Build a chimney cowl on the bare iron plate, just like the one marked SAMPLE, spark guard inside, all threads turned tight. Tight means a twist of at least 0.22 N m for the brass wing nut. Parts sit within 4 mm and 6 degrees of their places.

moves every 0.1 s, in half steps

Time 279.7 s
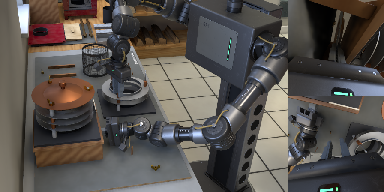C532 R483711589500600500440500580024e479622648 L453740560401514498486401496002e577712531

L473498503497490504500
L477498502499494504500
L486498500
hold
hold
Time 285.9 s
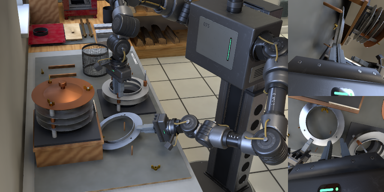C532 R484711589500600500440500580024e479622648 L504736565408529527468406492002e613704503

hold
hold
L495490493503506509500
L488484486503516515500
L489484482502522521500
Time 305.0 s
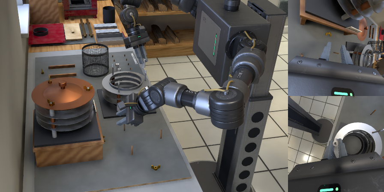C532 R510704648534586463427500432014e492630735 L485722562442571540495448585030e569659492

R510502490
R515504486
R514504488
R510502492
R503502496
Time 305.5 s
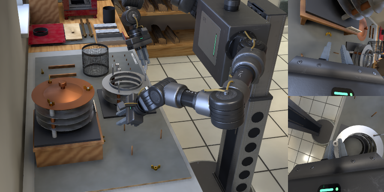C532 R512705645534587463427500432014e491630732 L485722562442571540495448585030e569659492

R500508500
R500512502
R500510500
R500504500
hold
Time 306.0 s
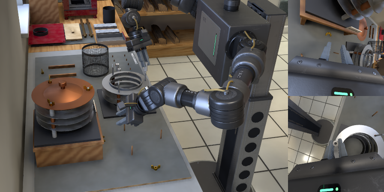C532 R512707645534586463427500432014e491631732 L485722562442571540495448585030e569659492

hold
hold
hold
R500500502
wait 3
R500516500
R500534500
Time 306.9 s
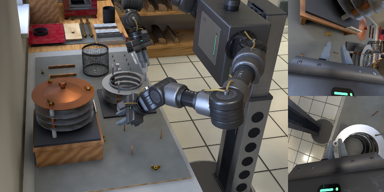C532 R512709645534586463427500432014e491632732 L485722562442571540495448585030e569659492

R500550500
R500554500
R500548500
R500534500
R500518500
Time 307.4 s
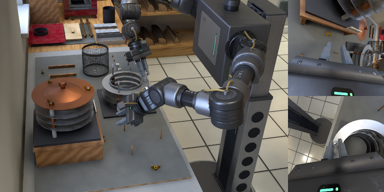C532 R512720645534586463427500432014e488640731 L485722562442571540495448585030e569659492

R500506500500500500514
hold
hold
hold
hold
hold
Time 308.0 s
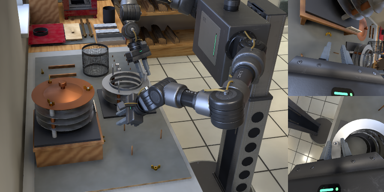C532 R512720645534586463427500432028e488641730 L485722562442571540495448585030e569659492

R492480511e508478512
R479462525500502500500
R466456541502510502500
R460464554502520502506
R458488568504534503500
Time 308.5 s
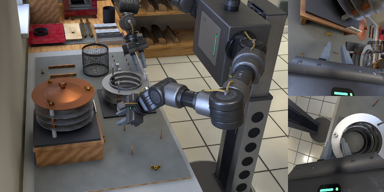C532 R507713651532587462424500435028e492635739 L485722562442571540495448585030e569660492

R456514576504548503500
R455532581506554503500
R456534580506556501500
R456536580506558501500e544524575
R458536578506558501500e543520564
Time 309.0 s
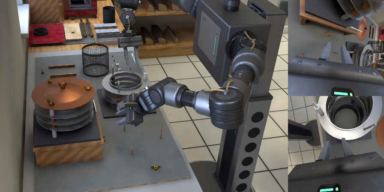C532 R495719672511589456403500477034e502641760 L485722562442571540495448585030e569659492

R456536580508558501500
R456536580508558501500
R456536580506558501500
R458536578506556499500
R458540578506556499500
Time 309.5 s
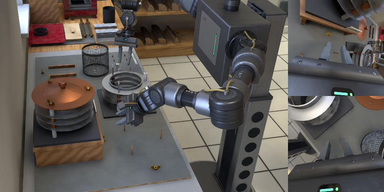C532 R484728691489591461404500527034e513647774 L485722562442571540495448585030e569659492

R461542570506552499500
R471544550504536499500e510516510
R485542530502520498500
R492528513502510500500
hold
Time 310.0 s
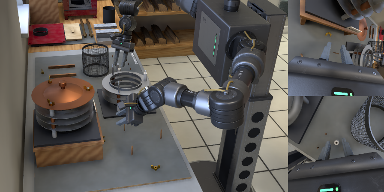C532 R478738703480593468415500553034e516652777 L485722562442571540495448585030e569660492

hold
hold
hold
R500516500
R502532500
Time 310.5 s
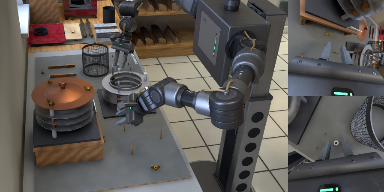C532 R478740703480593469415500553034e515652777 L485722562442571540495448585030e569660492

R502542502
R502538502
R502524500
R502508500500500500466
hold
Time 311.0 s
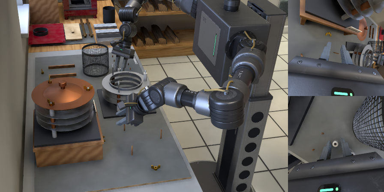C532 R478746703480593468415500553022e514656776 L485722562442571540495448585030e569660492

hold
hold
R500498500
R500482500
R499460496
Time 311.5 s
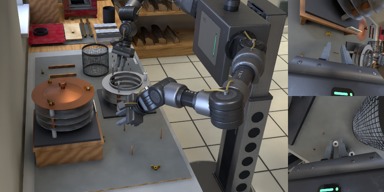C532 R478744703480593468415500553015e515656776 L485722562442571540495448585030e569660492

R499436482
R497420461e480454476
R495414436e461442455
R494414418e450438436
R492414405e448436428
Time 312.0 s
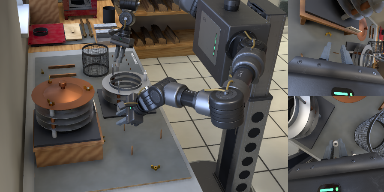C532 R477725689480593468415500553015e509644769 L485722562442571540495448585030e569659492

R493416403e451434420
R493416401e458430417
R492420405
R493428411
R495444424
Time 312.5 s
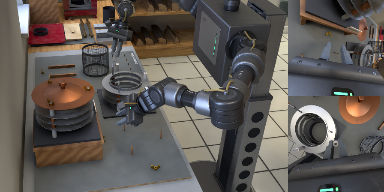C532 R475705666480593469415500553015e499628748 L485722562442571540495448585030e569659492

R497474447
R496500467
R498510486
hold
hold
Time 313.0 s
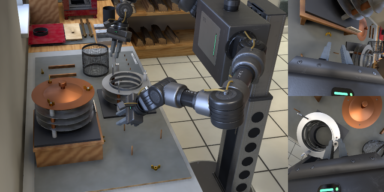C532 R475704660480593468415500553015e496626741 L485722562442571540495448585030e569659492

hold
R496502487
R492506478
R491506482
R495504493
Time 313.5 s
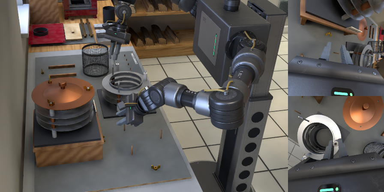C532 R473705657480593468415500553015e494626738 L485722562442571540495448585030e569659492

R500506500
R502512502
R502510500
hold
hold
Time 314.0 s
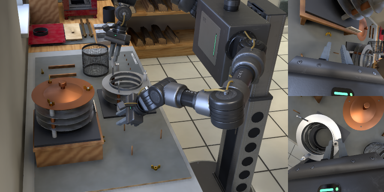C532 R473707657480593468415500553015e494628737 L485722562442571540495448585030e569659492

hold
hold
R500516500
R500534500
R500550500e490526500
R500554500
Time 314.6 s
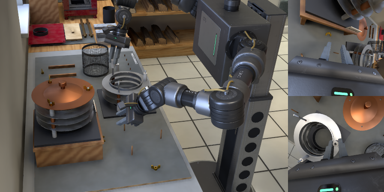C532 R473711657479593468415500553015e493630737 L485722562442571540495448585030e569659492

R500562500
R500538500
R502516500
R502504500500500502513
R502502500
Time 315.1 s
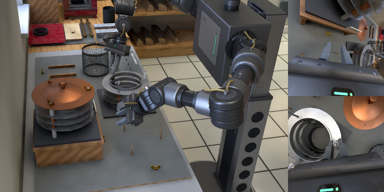C532 R473720657480593468415500553015e491636736 L485722562442571540495448585030e569659492

hold
hold
hold
hold
R508480512
R516462527
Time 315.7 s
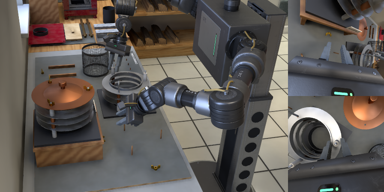C532 R474719657480593468415500553028e491635737 L485722562442571540495448585030e569659492

R518458548498502500500
R517470568498504500506
R508498591496510501500
R502526606493514503500e554534607
R496546617493516505500e567548617
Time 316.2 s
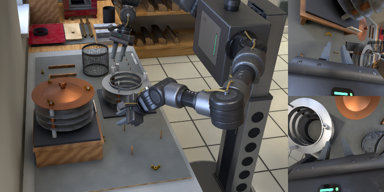C532 R477715675476591467419500558034e501636757 L485722562442571540495448585030e569659492

R495550621493516505500
R495552621493516505500
R495554619493518507500
R494554615495518507500
R494556605495516505500
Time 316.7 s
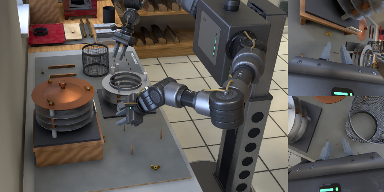C532 R475729705467588465428500570034e523651783 L485722562442571540495448585030e569659492

R495554574497510504500
R496548544497506504500
R499528518
R499512506
hold
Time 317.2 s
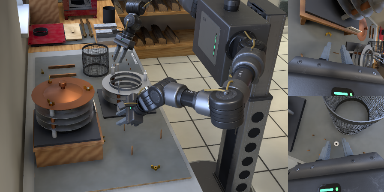C532 R474738716463586465432500573034e532657789 L485722562442571540495448585030e569659492

hold
hold
R500498498
R500502498
R502516498
R502530500
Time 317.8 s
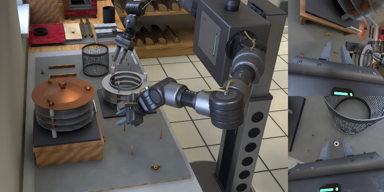C532 R475740716463586466432500573034e532658789 L485722562442571540495448585030e569659492

R502538500
R502538500
R502524500
R502508500500500500466
hold
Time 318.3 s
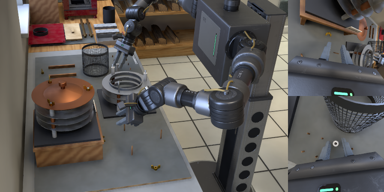C532 R475746716463586466432500573034e531660788 L485722562442571540495448585030e569659492

hold
hold
hold
hold
R500496498
R500480498e498486498
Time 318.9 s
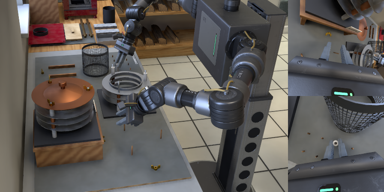C532 R475746716463586466432500573014e531660788 L485722562442571540495448585030e569659492

R499458496
R501430482
R504412466
R506398444
R507396428
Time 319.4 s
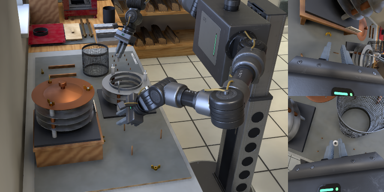C532 R476726708463586465432500573014e529653787 L485722562442571540495448585030e569659492

R509396416
R508400410e431422433
R509410402e430410423
R510418394
R512436384
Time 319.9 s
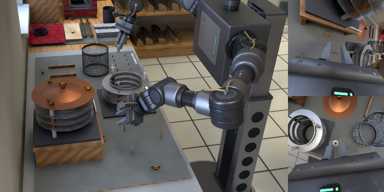C532 R478703684463586466432500573014e512634770 L485722562442571540495448585030e569659492

R513454378
R515474371
R513490368500500500500e441448352
R513498368e452458347
R515498367e464468347
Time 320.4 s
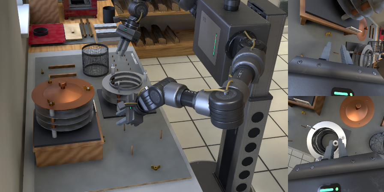C532 R481699655463587466432500573014e496619735 L485722562442571540495448585030e569659492

R515498367e475480353
R515500371e486486358
R512504386
R511508404
R507520436
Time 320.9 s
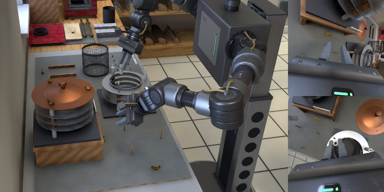C532 R484700623463587466432500573014e493616702 L485722562442571540495448585030e569659492

R504528468
R502522490
hold
hold
R500500500
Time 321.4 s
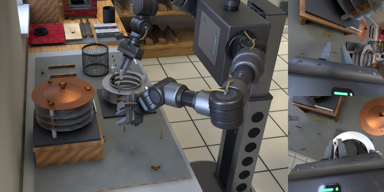C532 R485703620463587466432500573014e492619697 L485722562442571540495448585030e569659492

R500500500
R496502497
R493504495
R488506490
R486504489
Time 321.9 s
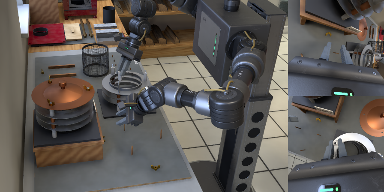C532 R483705619464587466432500573014e491621696 L485722562442571540495448585030e569659492

R490502490
hold
R500504500
R500512502
R500514502
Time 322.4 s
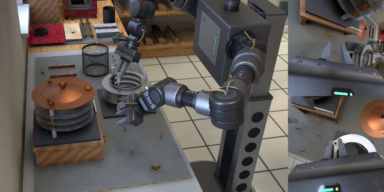C532 R482706618463587466432500573014e491622695 L485722562442571540495448585030e569659492

hold
hold
hold
R500514500
R500534500
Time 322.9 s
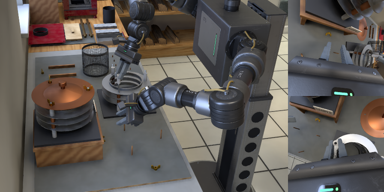C532 R482709618463587466432500573014e490624695 L485722562442571540495448585030e569659492

R500550500
R500556500e490534488
R500546500
R502534500
R502516500
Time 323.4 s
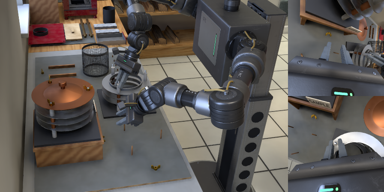C532 R482720618463586466432500573014e488631693 L485722562442571540495448585030e569659492

R502508500500500500514
hold
hold
hold
hold
hold
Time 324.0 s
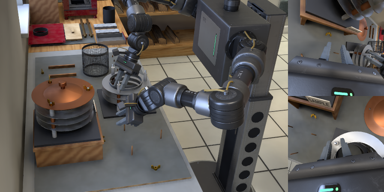C532 R482720618463587466432500573028e488632692 L485722562442571540495448585030e569659492

R510478512
R518460524
R519448540502498498500
R508448556505494497497
R480456580507490493500
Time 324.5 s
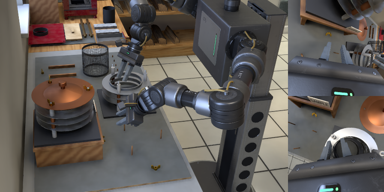C532 R485711625464587466431500572028e489624700 L485722562442571540495448585030e569659492

R454470598510486490500
R438480609513484486500e512498630
R433484614513482486500e520500619
R433488614514482488500
R433490614514482490500
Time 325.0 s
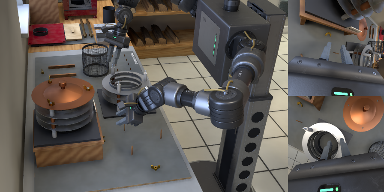C532 R471706652478593471421500562025e493624730 L485722562442571540495448585030e569660492

R431494614516482491500
R429496613516482491500
R432500612516482491500e515494531
R432502612516482491500e509492516
R434506612517484493500e504494503
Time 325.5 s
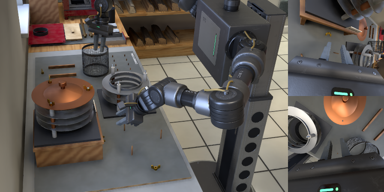C532 R454705680490598481413501549025e497624741 L485722562442571540495448585030e569659492

R431510614517482493500e497498491
R431516614517482493500
R432520612517482493500
R434526608517484495500
R440530597517484497500
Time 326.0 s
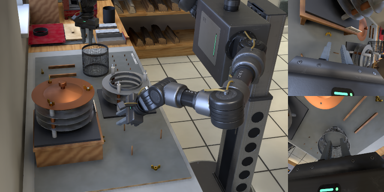C532 R437709708499600494406501535025e494626736 L485722562442571540495448585030e569659492

R457538570513488498500e475538467
R475540540508492499500
R489530518
hold
hold
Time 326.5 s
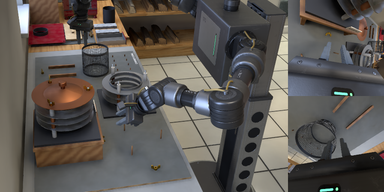C532 R430716719500600499404500529025e490632731 L485722562442571540495448585030e569659492

hold
hold
R500516500
R502532500
R504540501
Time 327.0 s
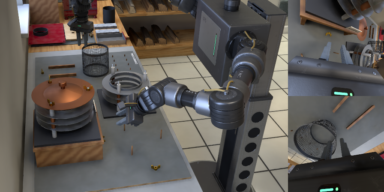C532 R431719719500600500404500529025e490634732 L485722562442571540495448585030e569659492

R502534500
R502522500
R500508498500500500475
hold
hold
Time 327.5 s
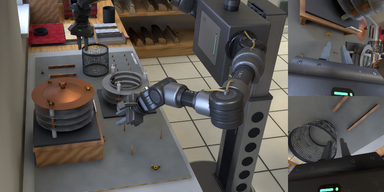C532 R431724719500600500404500529024e490636732 L485722562442571540495448585030e569659492

hold
hold
hold
R500496500
R502476498
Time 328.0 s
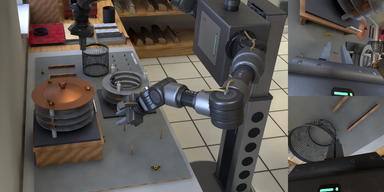C532 R431724719500600500404500529002e490636732 L485722562442571540495448585030e569659492

R506450491
R514416476
R525396460
R532384447
R537386439
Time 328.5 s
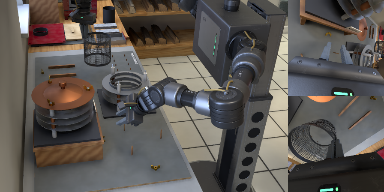C532 R436701710499600500404499529002e493624731 L485722562442571540495448585030e569659492

R540392432e526424468
R544400424e531420461
R551410416e534424457
R555424406e532432455
R560448399e524450457
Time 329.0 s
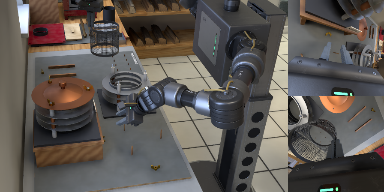C532 R447679689499600500404499529002e501605723 L485722562442571540495448585030e569659492

R564472391e515466458
R567488386e514472454
R567496386e509478447
R567498384e506486442
R567500386
